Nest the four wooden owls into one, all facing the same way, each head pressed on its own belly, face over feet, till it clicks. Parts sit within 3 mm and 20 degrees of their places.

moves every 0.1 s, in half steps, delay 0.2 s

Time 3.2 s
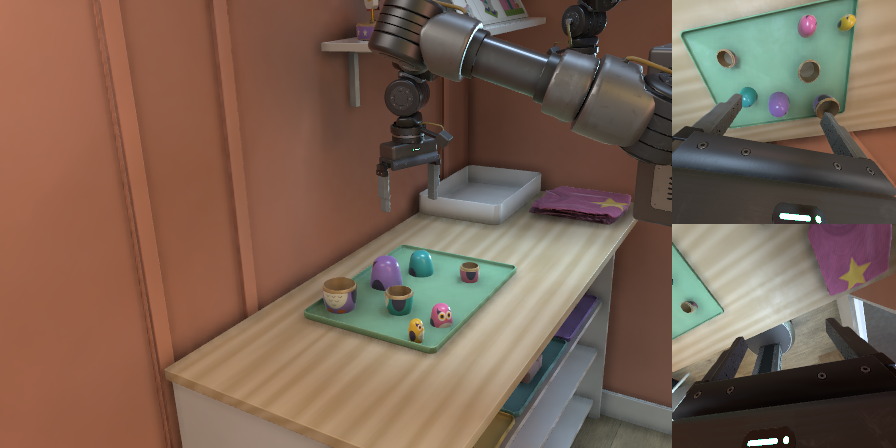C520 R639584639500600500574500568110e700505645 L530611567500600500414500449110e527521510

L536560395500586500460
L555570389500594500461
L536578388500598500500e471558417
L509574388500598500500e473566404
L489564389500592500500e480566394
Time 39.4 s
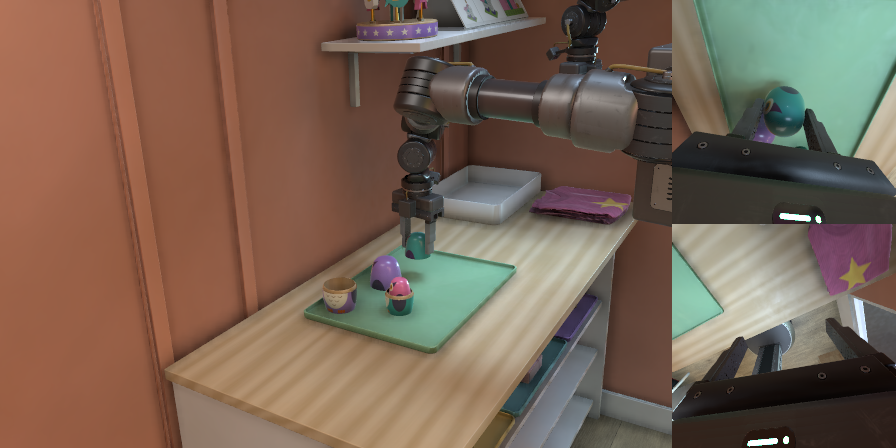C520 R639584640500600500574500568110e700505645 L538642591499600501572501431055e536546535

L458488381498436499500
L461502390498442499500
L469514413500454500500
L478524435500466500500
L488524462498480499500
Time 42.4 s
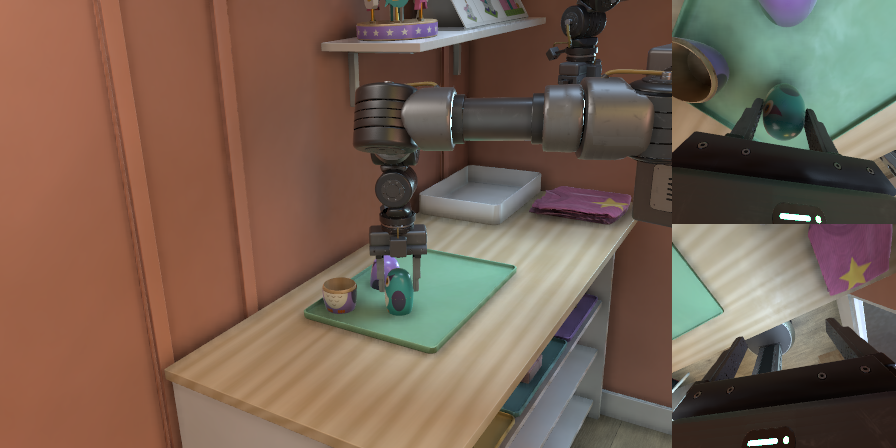C520 R639584639500600500574500568110e700505645 L525648553500600500600500493057e518551499

L500492500
hold
hold
hold
L500498500
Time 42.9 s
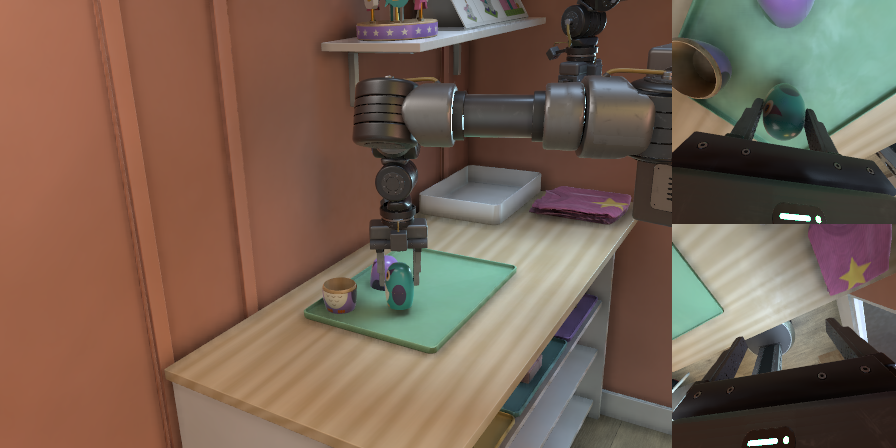C520 R639584639500600500574500568110e700505645 L525646553500600500600500493057e518550499

hold
L500496500
L494486501500494500500
L488472503500484500500
L473448507500466500500e501466496
L460432511500448500500e502450497
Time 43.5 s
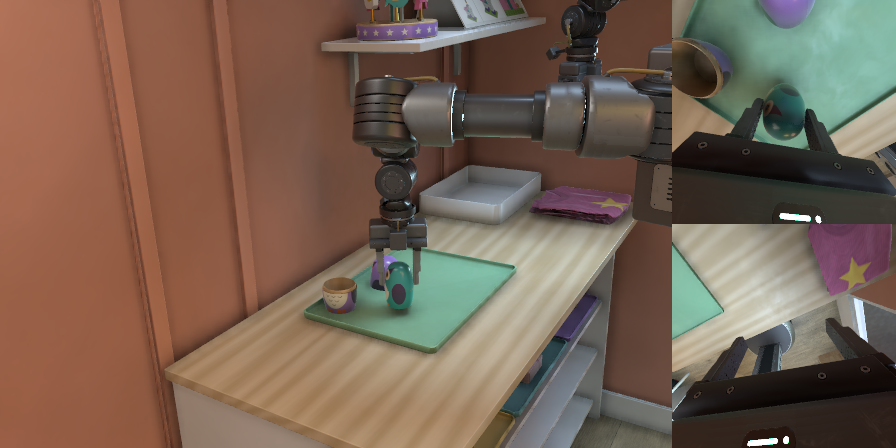C520 R639584639500600500574500568110e700505645 L525644553500600500600500496057e518549499

L445436515500430500500e505452504
L435458515500418500500e506472512
L428482517500410500500e506494519
L426494518500408500500e509496529
L430498519499412502500
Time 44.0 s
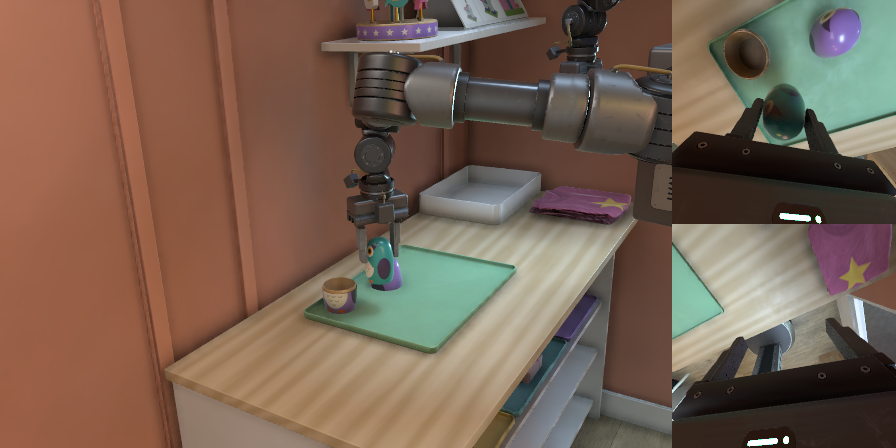C520 R640584639500600500574500568110e700505645 L512632556500600500588500548057e519541500

L438498514499422502500
L455502512499440502500
L467508508502456501500
L479512505502476501500
L489510502500488500500
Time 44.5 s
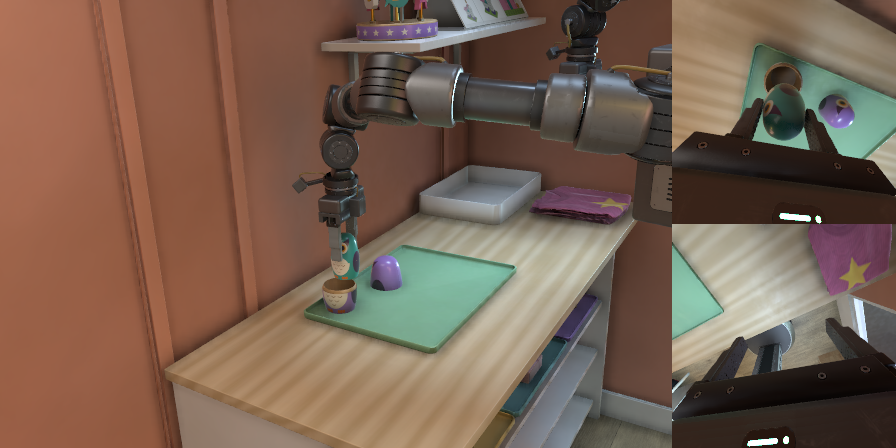C520 R639584639500600500574500568110e700505645 L497631560500600500539500592057e521543508

L497506500
hold
hold
hold
L501510498
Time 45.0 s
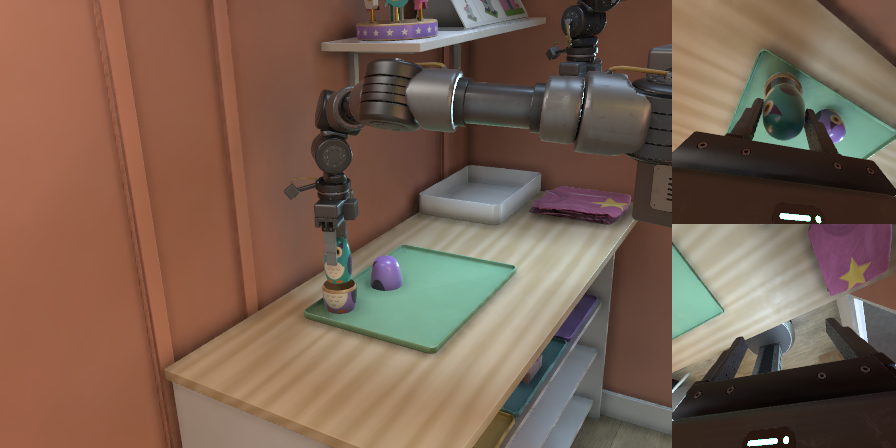C520 R639584639500600500574500568110e700505645 L495633560500600500531500595057e521545509

L500524497
L500538497
L498546499
L501550498
L500544500
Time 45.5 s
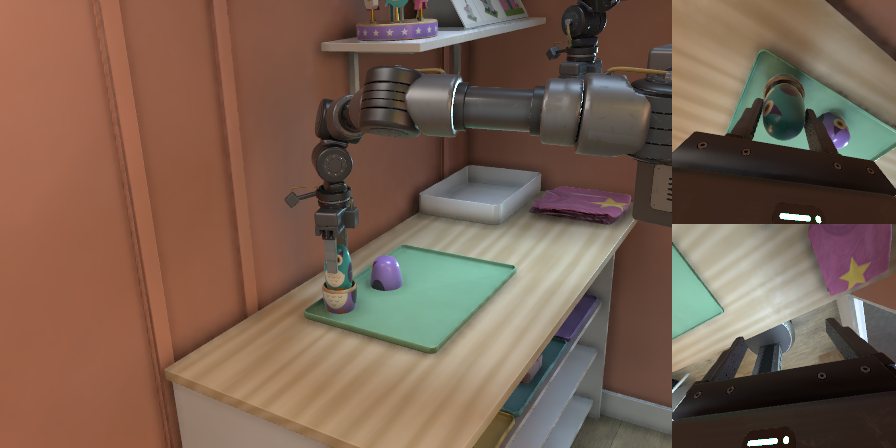C520 R639584639500600500574500568110e700505645 L495639560500600500531500595057e521548509

L500532500
L500518500
L501510498
L500504500502500501512
hold
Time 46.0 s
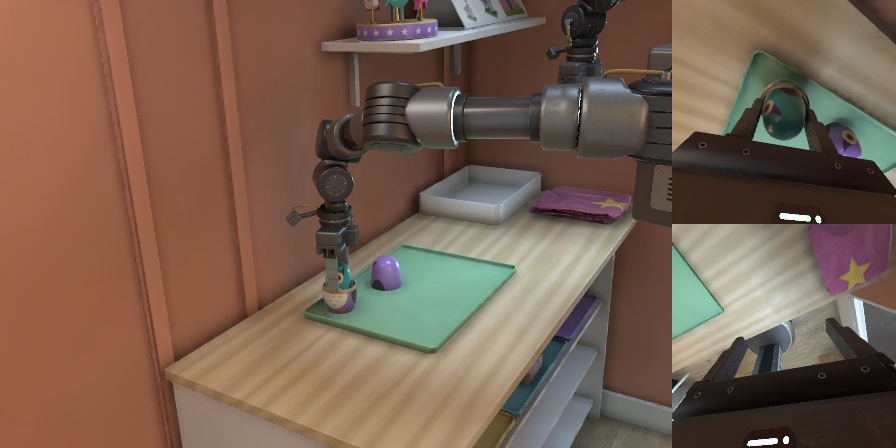C520 R639584639500600500574500568110e700505645 L495647560500600500532500595057e521554510

L500502500500500500500
hold
hold
hold
L500490500
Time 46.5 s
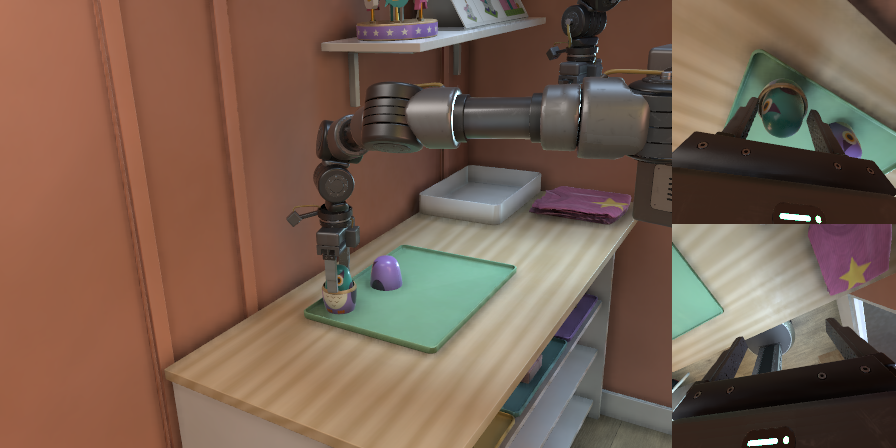C520 R639584639500600500574500568110e700505645 L495647560500600500531500595069e521554510

L500474500
L505448506
L513432512
L529438528
L544458544500500500513
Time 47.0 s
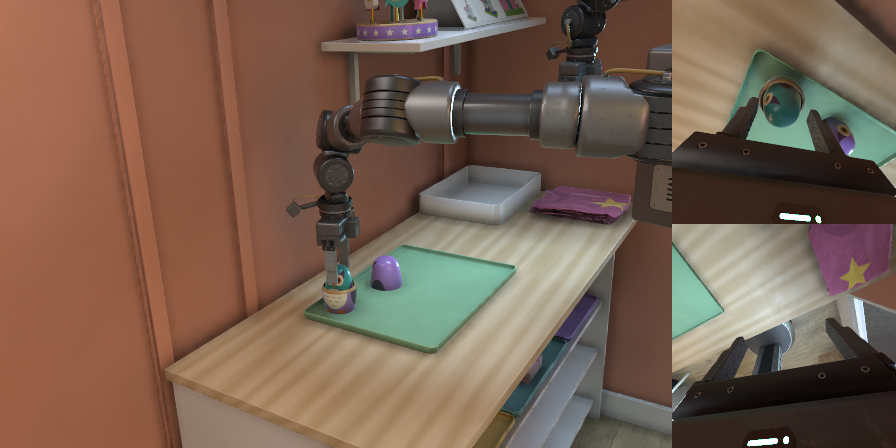C520 R639584639500600500574500568110e700505645 L496639561500600500532500595069e521549509

L565484564
L574502575e532496565
L579518579e537510571
L572528574500498500500e535518567
L558536556e533528553
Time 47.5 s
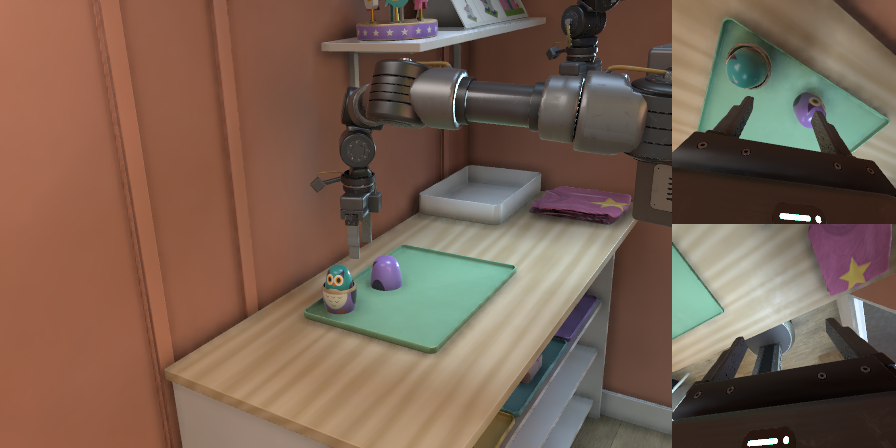C520 R639584639500600500574500568110e700505645 L511635577500600500532500595082e527546521

L541534542
L522530521
L509516511
hold
hold
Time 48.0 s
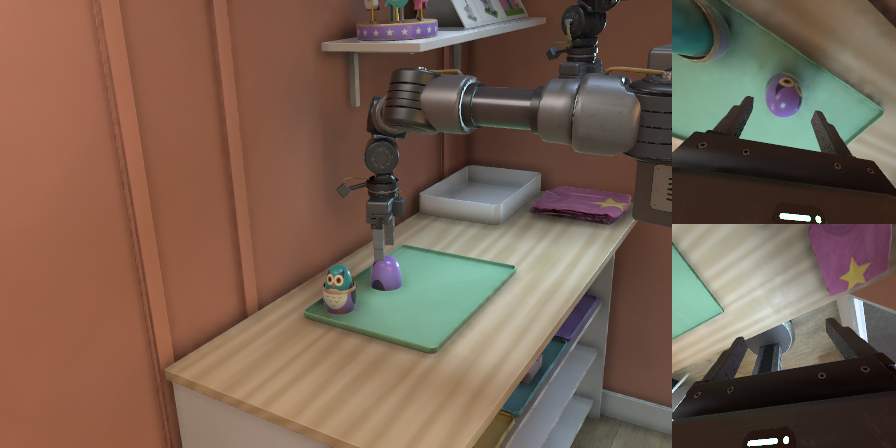C520 R639584639500600500574500568110e700505645 L520642586500600500531500595082e532551530

hold
L500512497
L500528497
L501544496
L500552497
L500554497
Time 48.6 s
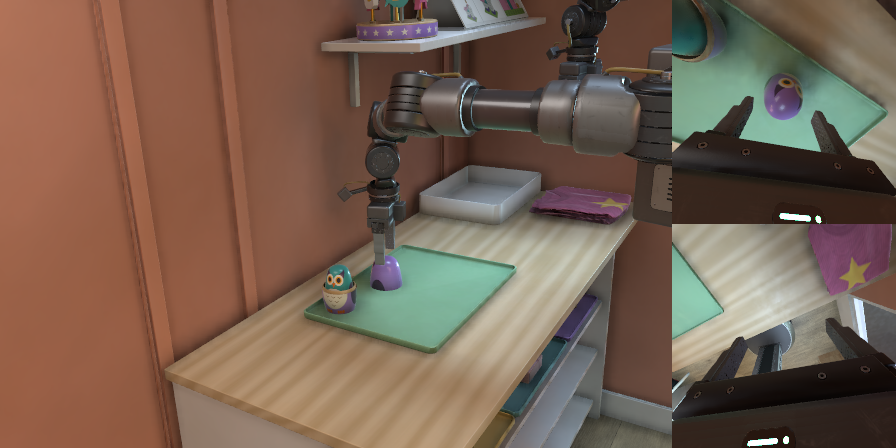C520 R639584639500600500574500568110e700505645 L521646586500600500531500595082e533555530

L500548500
L500532500
L502514501
hold
L500500500
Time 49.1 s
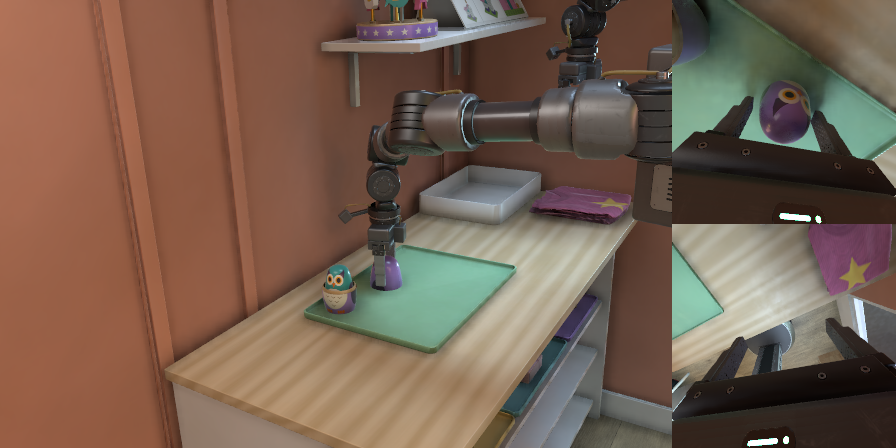C520 R639584639500600500574500568110e700505645 L521657585500600500531500595082e534561532

L500500500500500500475
hold
hold
hold
hold
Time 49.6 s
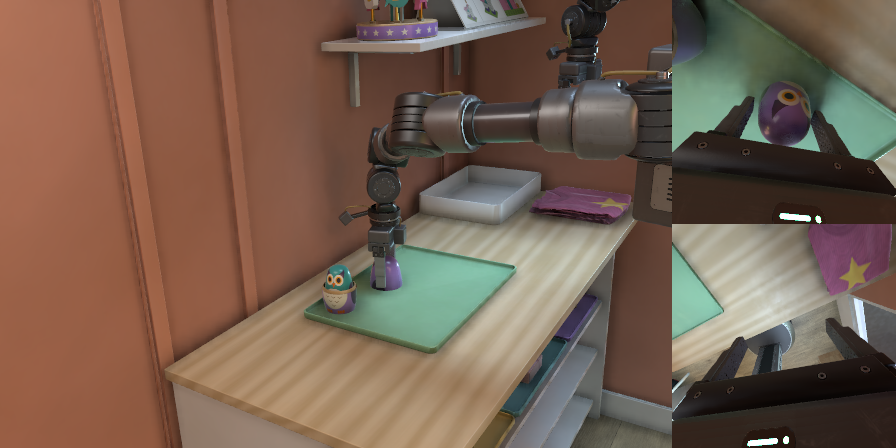C520 R639584639500600500574500568110e700505645 L521657586500600500531500595069e534562532

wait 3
L496484495500492500500
L490464490500480500500
L480432480500460500500
L472410470500442500500e471436465
Re500498500 L461394462500422500500e472420457
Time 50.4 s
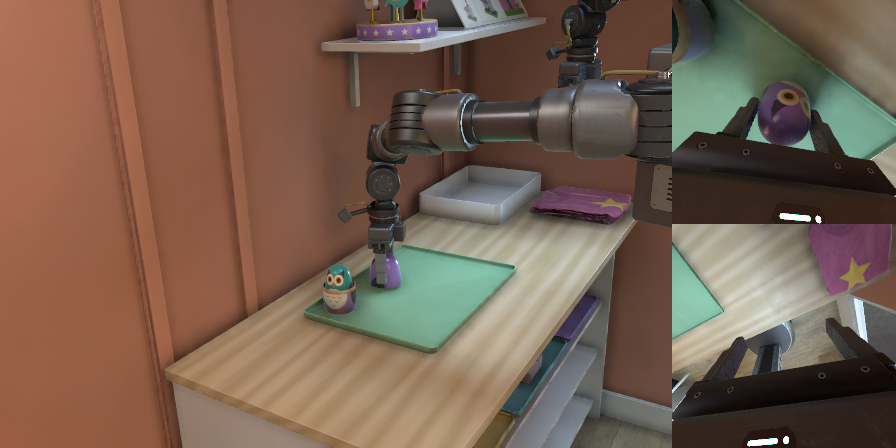C520 R639584640500600500574500568110e700505645 L520654585500600500525500597068e533560530

L456398456498410499500e475420455
L453424452498402499500e480440456
L452448453498398499500e484458461
L452478451498396499500e484480464
L451492452500398500500e484490464
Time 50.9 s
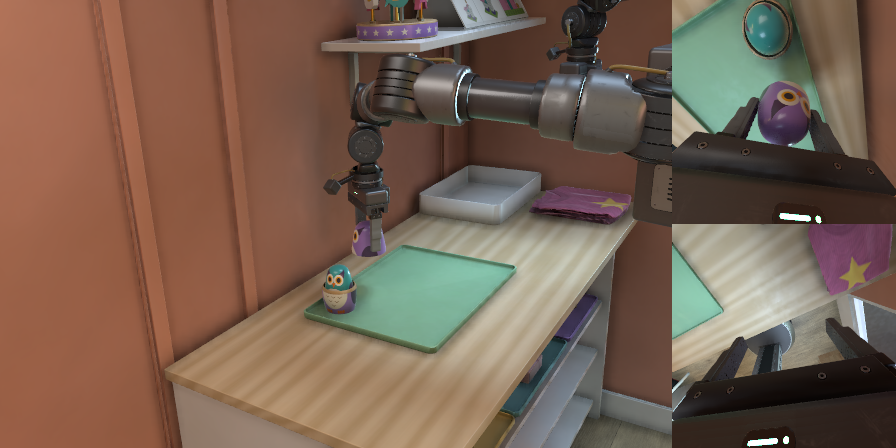C520 R639584639500600500574500568110e700505645 L509630574500600500452500588068e525542518

L452500453500404500500e482504463
L457500457500412500500e487504471
L466506465500428500500e491502479
L476512475500448500500
L485512487500468500500
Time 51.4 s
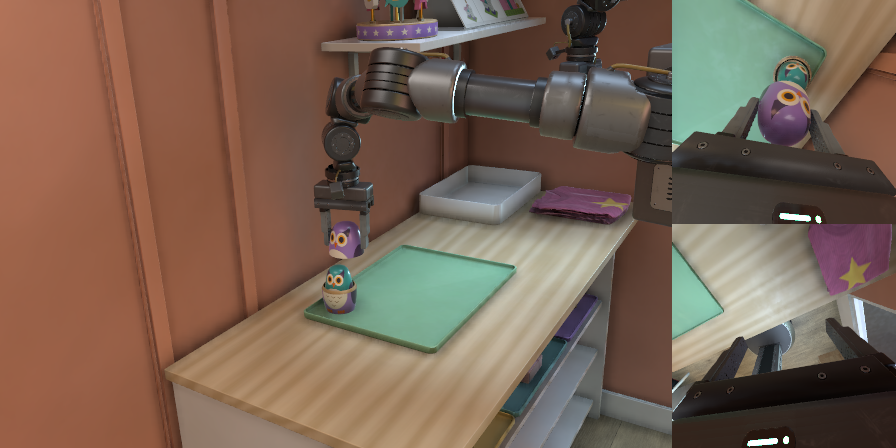C520 R639584639500600500574500568110e700505645 L498629563500600500403500524068e522541510

L493512493500484500500
L498508499
L500504500
hold
hold
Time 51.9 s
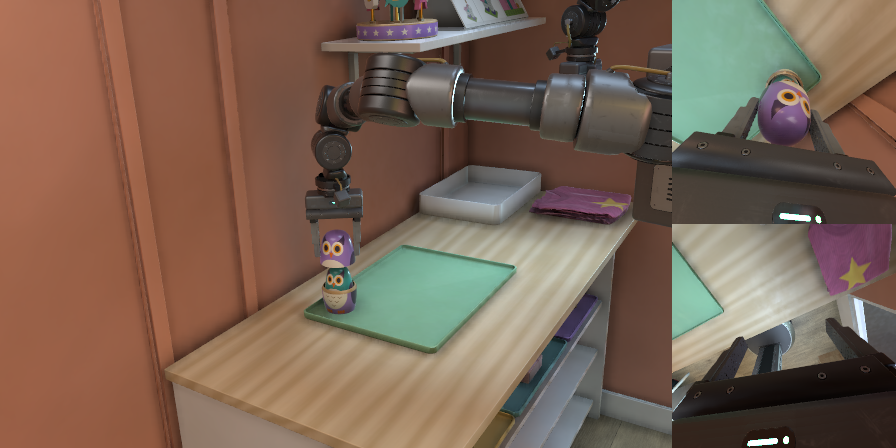C520 R639584639500600500574500568110e700505645 L495632560500600500400500504068e521543509

L501510498
L501522496
L501534496
L501542496
L502544497
L501538498
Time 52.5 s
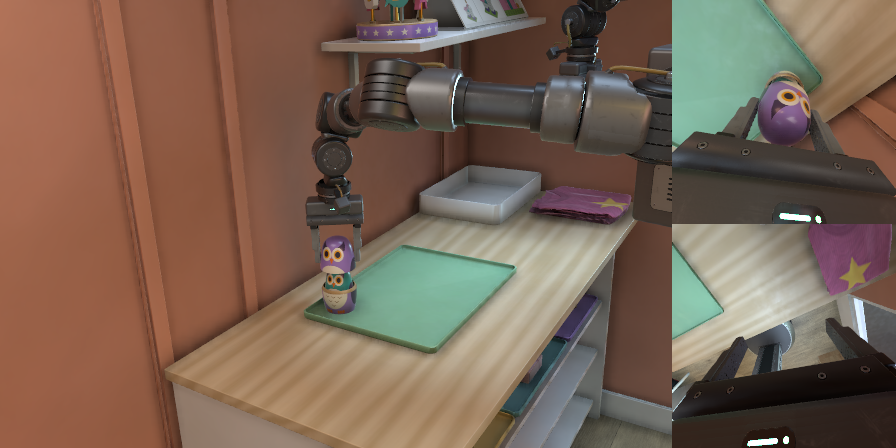C520 R639584639500600500574500568110e700505645 L495635560500600500400500504068e521545508

L500528500
L500520500
L500514500
L500512500
L500512500
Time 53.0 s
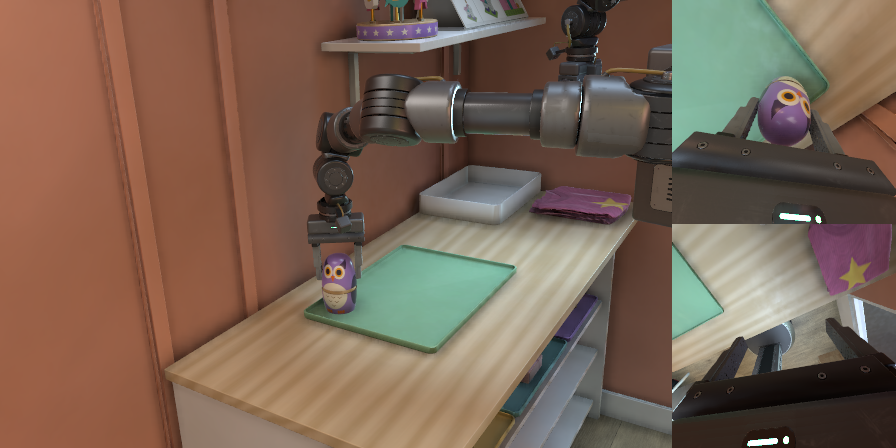C520 R639584639500600500574500568110e700505645 L495645559500600500400500504068e521552509

L501516498
L501524498
L501528498
L501528498
hold
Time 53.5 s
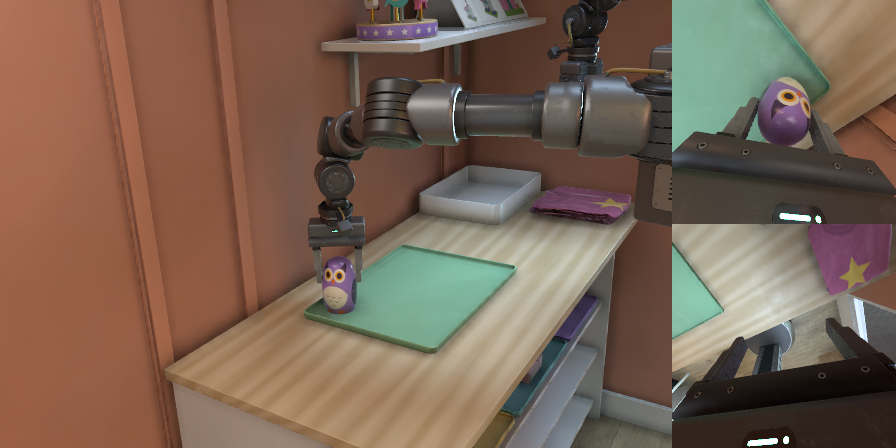C520 R640584639500600500574500568110e700505645 L495646560499600500400499504068e521552510

L501516498
L501504498
L500494497
L501484498
L501480498
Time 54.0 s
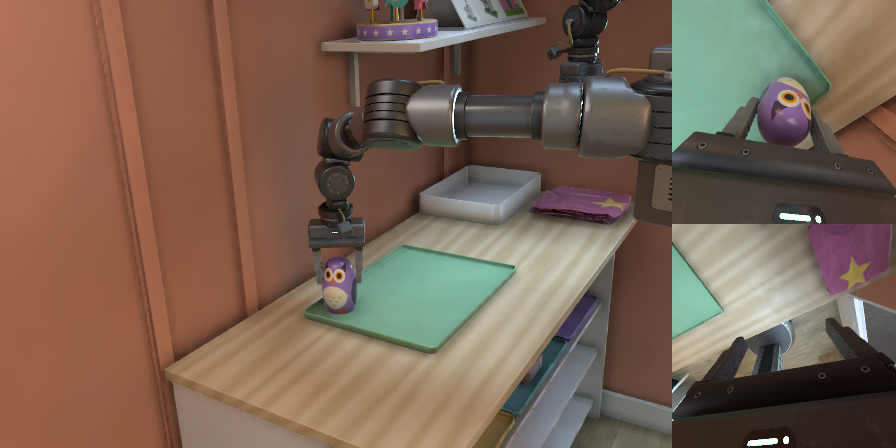C520 R639584639500600500574500568110e700505645 L495646560500600500400500504069e521553509

L503482500
hold
hold
L497498500
hold
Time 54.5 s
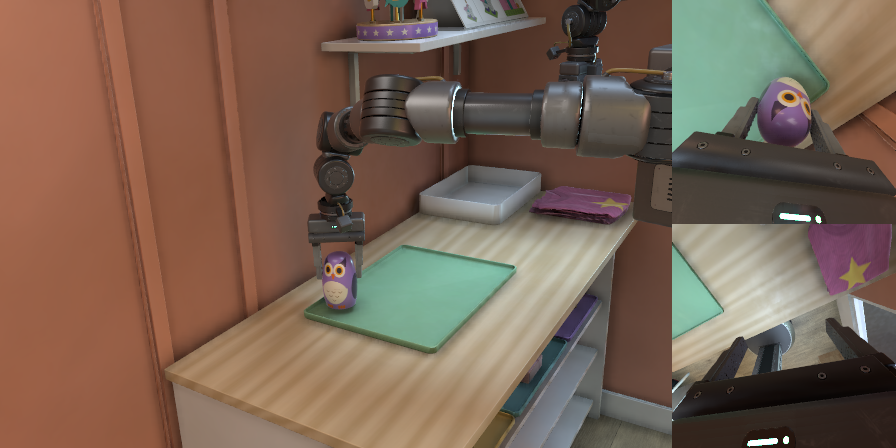C520 R639584639500600500574500568110e700505645 L495643559500600500400500504069e521551509

hold
L503498500
L503502500
L500506500
L500512500
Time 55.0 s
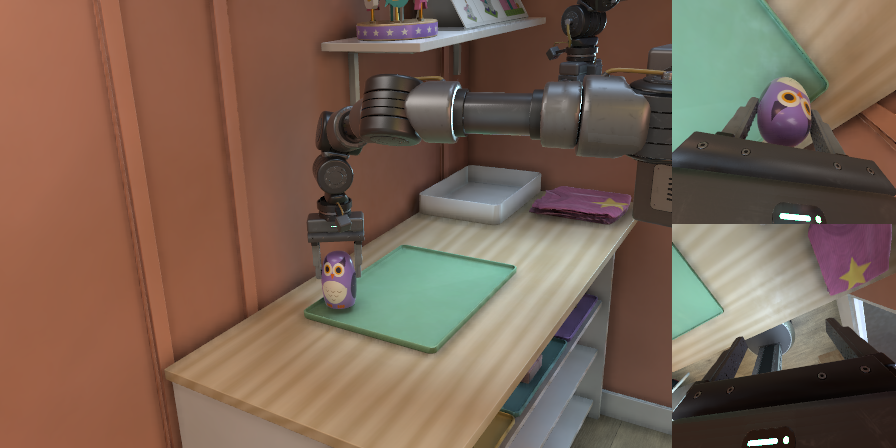C520 R639584639500600500574500568110e700505645 L495643560500600500400500504069e521551509

L500514500
L500512500
L500506500
L501504498500500500518
hold
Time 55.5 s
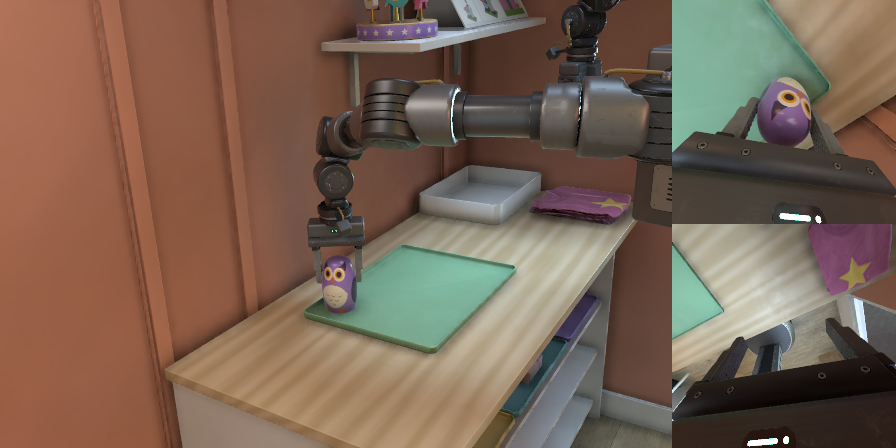C520 R639584639500600500574500568110e700505645 L495646560500600500400500504069e521553510

hold
hold
hold
hold
L500484500
L501468498e499474494
